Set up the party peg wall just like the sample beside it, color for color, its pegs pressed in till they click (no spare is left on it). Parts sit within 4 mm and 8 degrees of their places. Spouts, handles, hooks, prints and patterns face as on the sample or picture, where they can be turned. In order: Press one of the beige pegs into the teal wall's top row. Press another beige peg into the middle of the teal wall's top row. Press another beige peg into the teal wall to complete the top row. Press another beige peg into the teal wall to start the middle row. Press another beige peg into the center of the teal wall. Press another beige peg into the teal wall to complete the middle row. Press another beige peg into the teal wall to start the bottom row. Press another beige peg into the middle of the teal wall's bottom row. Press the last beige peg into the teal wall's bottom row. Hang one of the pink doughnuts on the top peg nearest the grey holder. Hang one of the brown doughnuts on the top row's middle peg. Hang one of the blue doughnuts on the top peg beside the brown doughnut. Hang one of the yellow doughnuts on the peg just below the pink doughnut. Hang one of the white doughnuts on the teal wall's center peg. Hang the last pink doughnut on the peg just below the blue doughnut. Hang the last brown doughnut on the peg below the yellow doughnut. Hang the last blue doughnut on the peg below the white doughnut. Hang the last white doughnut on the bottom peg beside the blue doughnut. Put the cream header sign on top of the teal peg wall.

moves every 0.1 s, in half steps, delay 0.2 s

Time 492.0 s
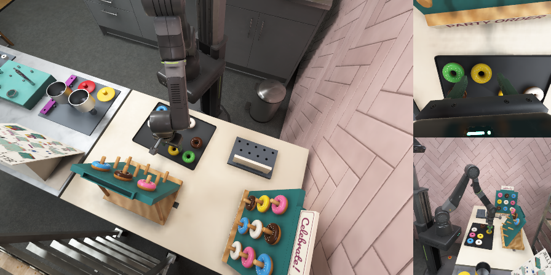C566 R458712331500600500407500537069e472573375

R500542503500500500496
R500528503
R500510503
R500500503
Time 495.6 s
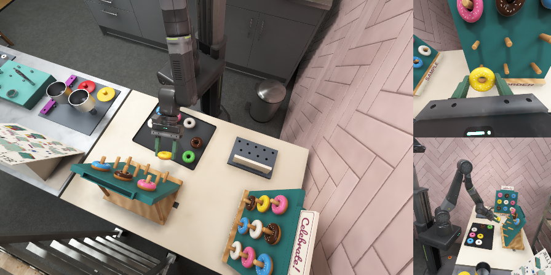C566 R457685310485554417403510524056e475565389

R502464458481516518500
R498476456485512514500
R494488464493508507500
R493498477497502503500
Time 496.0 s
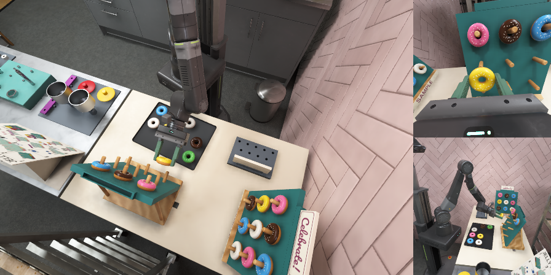C566 R458676300468537413406501535056e480567386

R495502491
R497500500
hold
hold
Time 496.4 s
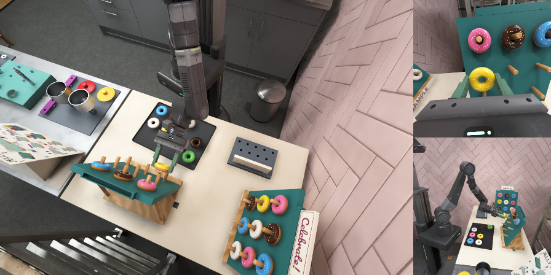C566 R456676296465534413407500537056e481569383

R493504490
R488510475
R483516461
R481518455
R485516463
